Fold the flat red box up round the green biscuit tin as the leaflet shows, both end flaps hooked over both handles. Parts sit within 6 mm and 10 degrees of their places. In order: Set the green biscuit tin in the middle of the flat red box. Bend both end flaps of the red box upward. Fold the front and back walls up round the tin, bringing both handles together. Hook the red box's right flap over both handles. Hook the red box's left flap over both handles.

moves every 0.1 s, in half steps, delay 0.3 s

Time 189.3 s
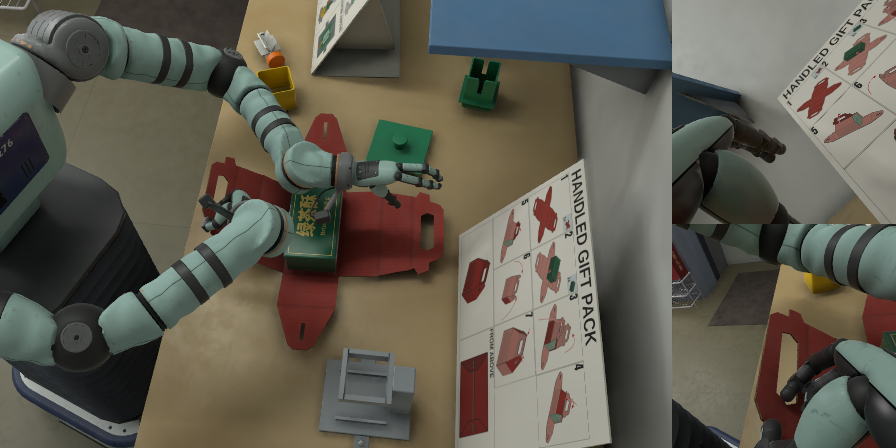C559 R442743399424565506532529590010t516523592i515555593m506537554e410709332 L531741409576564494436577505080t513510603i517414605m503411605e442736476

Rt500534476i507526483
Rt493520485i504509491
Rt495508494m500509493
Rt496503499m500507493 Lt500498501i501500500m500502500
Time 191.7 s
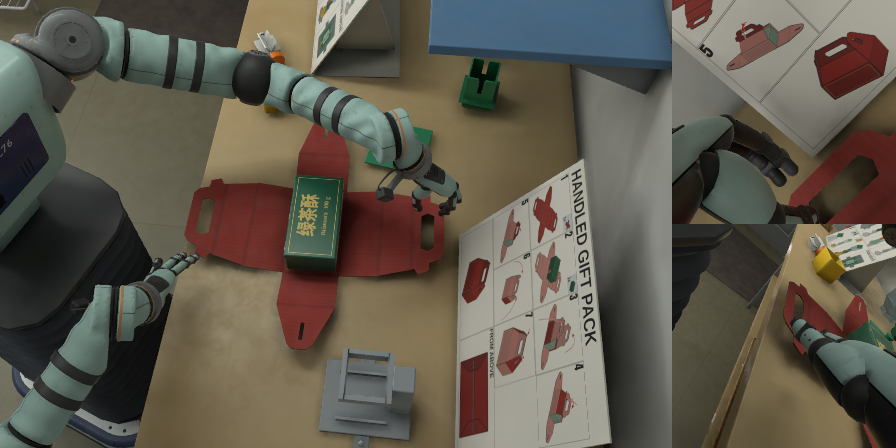C559 R423762366499600501539500592025t547587562i523621581m503629586e369736290 L539752408486599502401486509028t513482605i518441606m503440605e461714450

R513510548e522520541 L496532502
R511500544e524514537 L480514502
R509474531 L475494503
R508444517 L482474502
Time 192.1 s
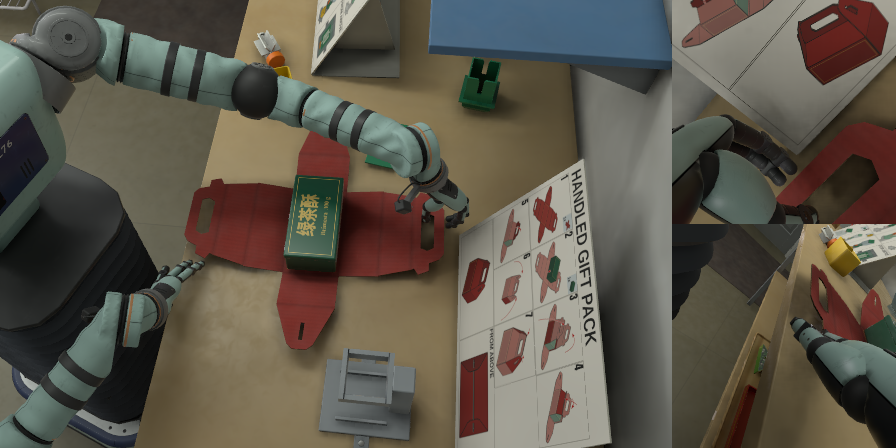C559 R425772372499600500539500592025t547587562i523621581m503629586e371742298 L543763407482598503402482508028t513481605i518440605m503440605e461714444

R507438507 L484462500t499502500
R510448503 L482456500
R516454504 L480450502
R522454502 L478446502
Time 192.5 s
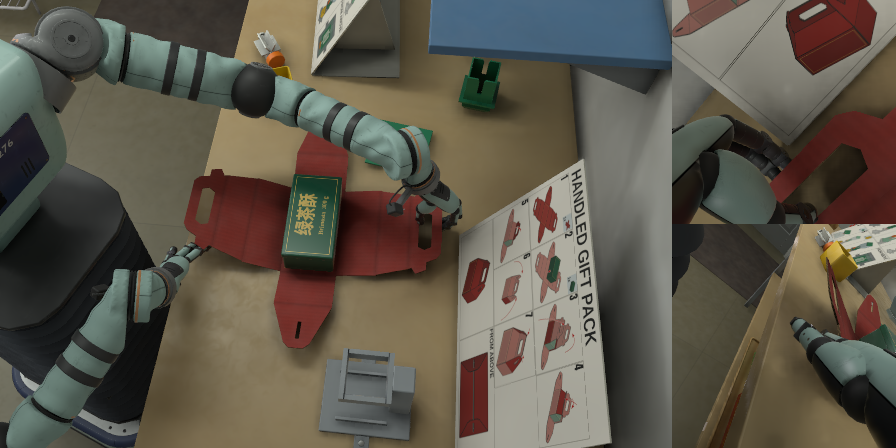C559 R427765378500600500539500592025t547587562i523621581m504629586e378738300 L539761408483599503402483508027t513480605i518440605m503440605e460717449

R524454503 L474446501
R526456503 L470450503t500499500i500501500
R524466501e523482509 L472458501
R520474500m500501499 L478466502
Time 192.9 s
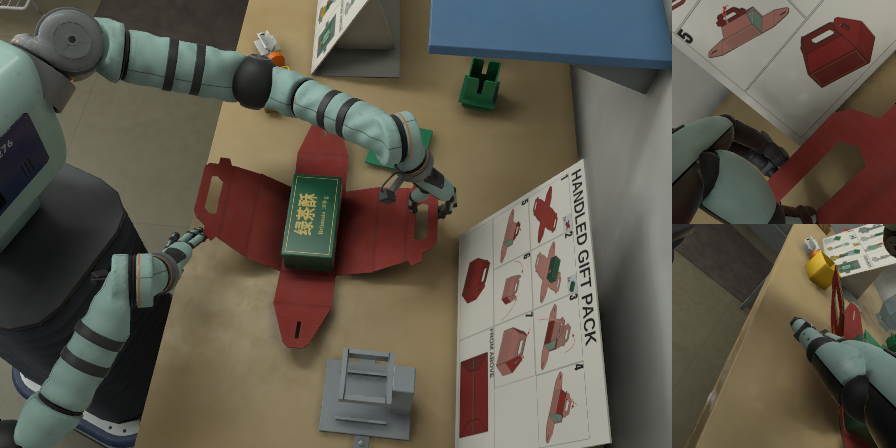C559 R432755379500600500539500592025t547587562i523621581m504629586e385731300 L535751408483599503402483508029t512482604i518440605m503440605e460716454

R512482501 L484478500
R502492500
Rm500500499
hold
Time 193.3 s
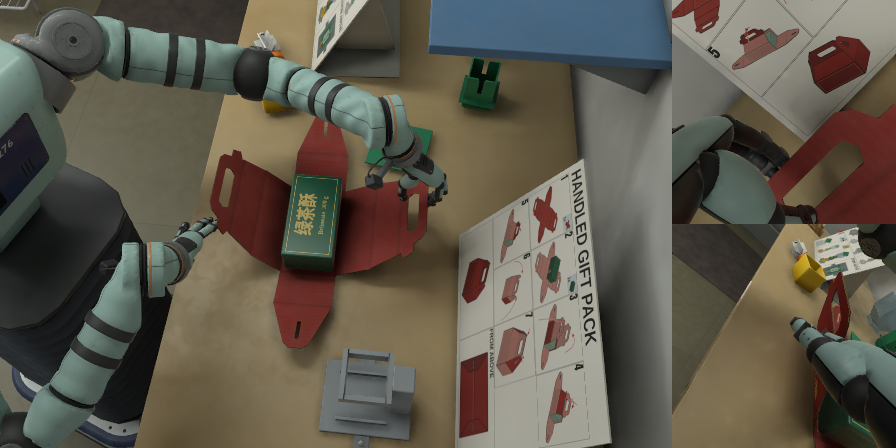C559 R437749379500600500539500592025t547587562i523621581m504629586e390727301 L530743409483599503402483508028t513481604i518440606m503440605e460716457

R498496500 L496496500t500502500i500500499m500499500
R502490502500502498500 L486488502498502502500t500507500i500493499m500493500
R509484507m499500500 L471478507498502504500t500513500i500486499m500488500e498494520
R519478510500502500500 L462468512498500504500t500517500i500478499m500484500
